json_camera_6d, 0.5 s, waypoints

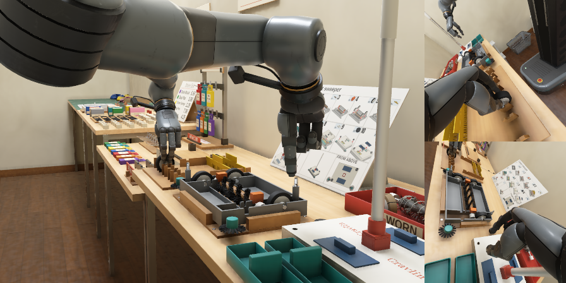R 139 38 736, 1 99 16, 35 -15 92, 16, tips 17 24 123, 25 68 125, 6 44 75, -13 40 66. L -140 40 1289, 0 99 15, -34 -14 93, 12, tips 17 -33 123, 25 -62 125, 6 -61 125, -13 -40 66. Base. Camera 1130, 0 -99 -16
{"right": {"position": [0.139, 0.038, 0.736], "rotation": [-0.937, -0.048, 0.347, 0.350, -0.150, 0.924], "gripper": 0.016, "thumb": [0.017, 0.024, 0.123], "index": [0.025, 0.068, 0.125], "middle": [0.006, 0.044, 0.075], "ring": [-0.013, 0.040, 0.066]}, "left": {"position": [-0.140, 0.040, 1.289], "rotation": [-0.940, 0.049, -0.338, -0.341, -0.142, 0.929], "gripper": 0.012, "thumb": [0.017, -0.033, 0.123], "index": [0.025, -0.062, 0.125], "middle": [0.006, -0.061, 0.125], "ring": [-0.013, -0.040, 0.066]}, "base": [0.000, 0.000, 0.000]}

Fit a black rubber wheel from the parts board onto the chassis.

{"right": {"position": [0.139, 0.038, 0.736], "rotation": [-0.937, -0.048, 0.347, 0.350, -0.150, 0.925], "gripper": 0.016, "thumb": [0.017, 0.023, 0.124], "index": [0.025, 0.068, 0.125], "middle": [0.006, 0.044, 0.075], "ring": [-0.013, 0.040, 0.066]}, "left": {"position": [-0.141, 0.023, 1.286], "rotation": [-0.940, 0.049, -0.338, -0.341, -0.142, 0.929], "gripper": 0.000, "thumb": [0.019, -0.051, 0.117], "index": [0.024, -0.053, 0.122], "middle": [0.006, -0.052, 0.121], "ring": [-0.013, -0.040, 0.061]}, "base": [0.000, 0.000, 0.000]}
